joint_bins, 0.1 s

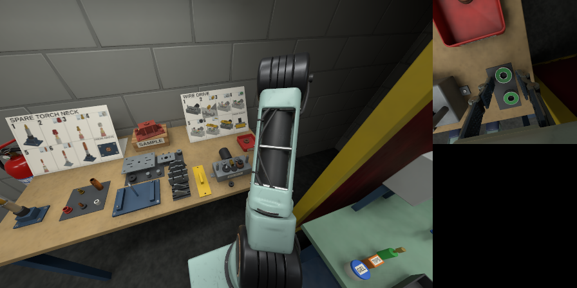R joints 23 38 -19 97 16 47 -50, 443 -312 881, 0 0 -100, 2 -100 0, 52. Torso joints 335. Base. Camera 0 111 1477, 71 -22 -67, -29 -96 0

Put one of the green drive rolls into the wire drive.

128 128 128 128 128 128 128 22 128 128 128 128
